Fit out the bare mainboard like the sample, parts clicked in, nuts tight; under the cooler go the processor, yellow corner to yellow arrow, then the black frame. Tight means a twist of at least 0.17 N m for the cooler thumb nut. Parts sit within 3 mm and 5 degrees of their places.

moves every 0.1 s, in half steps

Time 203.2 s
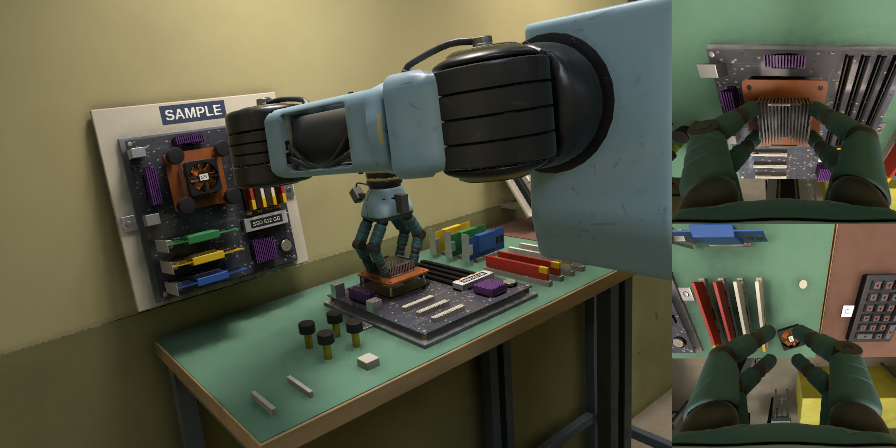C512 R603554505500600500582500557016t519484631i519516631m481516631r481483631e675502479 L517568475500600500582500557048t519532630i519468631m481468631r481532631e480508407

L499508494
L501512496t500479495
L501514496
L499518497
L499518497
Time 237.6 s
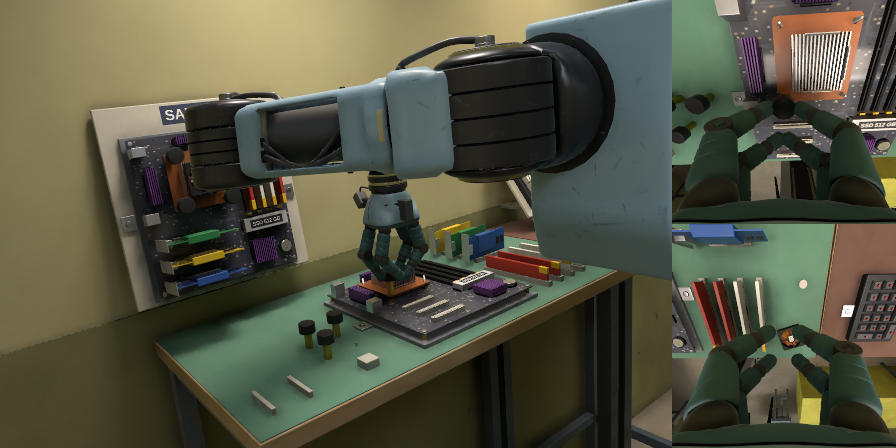C512 R603554505500600500582500557016t519484631i519516631m481516631r481483631e675502479 L517567457500600500591500541018t519516630i519483631m481495626r481505626e472506396

L473496493502666501500
L471496500500664500500
L474496506500664500500
L475496512501664498500
L479496517501666498500
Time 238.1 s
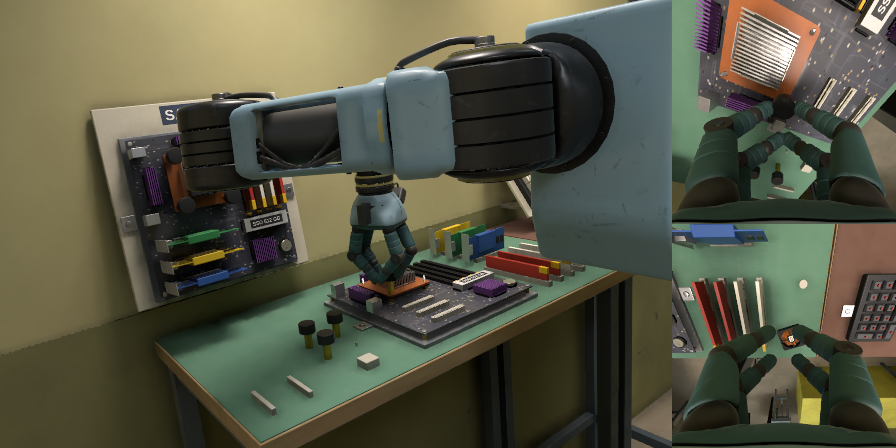C512 R603554505500600500582500557016t519484631i519516631m481516631r481483631e675502479 L512567458500600499577499436018t519517630i519483631m481495626r481505626e471506394

L484496520503666499500e504494508
L489496524503666499500e509494516
L496496524503664499500e511494520
L500496524500656500500e511494520
L503496517500614500500
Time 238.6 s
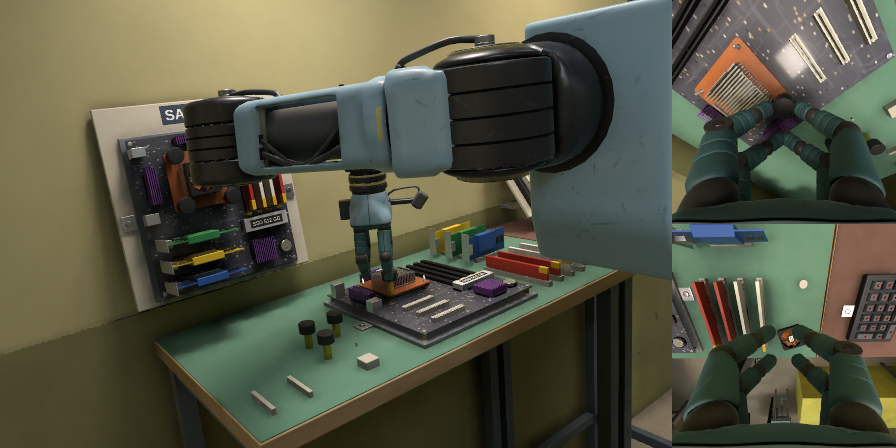C512 R603554505500600500582500557016t519484631i519516631m481516631r481483631e675502479 L510567463500600500477500403018t519517630i519483631m481495626r481505626e472505396

L503496509500566500500
hold
hold
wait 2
L499496497500498500500t500487495i500521491m500512493r500488493
L499496497500488500500t500499500i500499500m500499500r500499500
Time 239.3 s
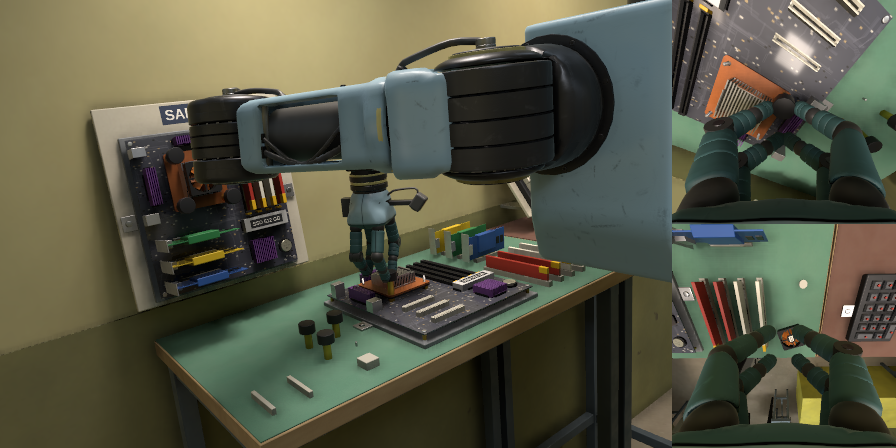C512 R603554505500600500582500557016t519484631i519516631m481516631r481483631e675502479 L510567463500600500459500409018t519517630i519483631m481495626r481505626e473505397

L498496489500448500500t500502500i500498500m500498500r500502500
L498496482500402500500t500504500i500496500m500496500r500504500
L500498476500364500500t500504500i500496500m500497500r500504500
L504500473500346500500t500503500
L508500474501338498500t500501500i500499500m500493502r500508502
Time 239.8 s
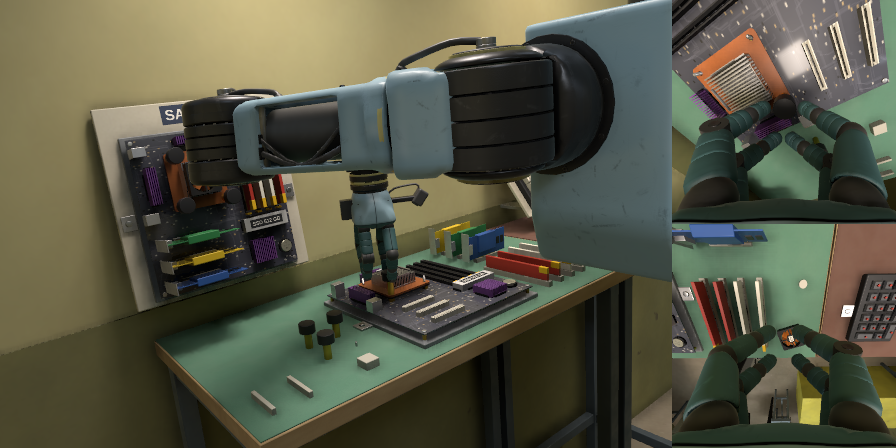C512 R603554505500600500582500557016t519484631i519516631m481516631r481483631e675502479 L510567461500600500519500402028t519522631i519478631m481490627r481509627e471505395

L513500475501336498500i500499500m500491503r500510503
L518500478501336498500m500490503r500511503
L521500483498336499500m500492502e500502500
L524500487498336499500r500505501e504498508
L526498494498334499500t500501500m500497501r500503501
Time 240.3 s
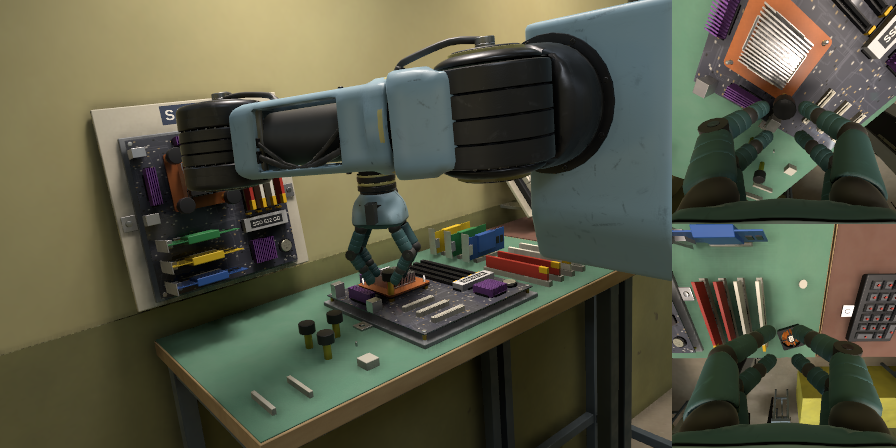C512 R603554505500600500582500557016t519484631i519516631m481516631r481483631e675502479 L514567457500600500597500474029t519522631i519477631m481479630r481521630e471506394

L526500498500334500500m500498501
L525498505500334500500
L522500510500336500500
L519498515500334500500
L514498519500334500500r500501500
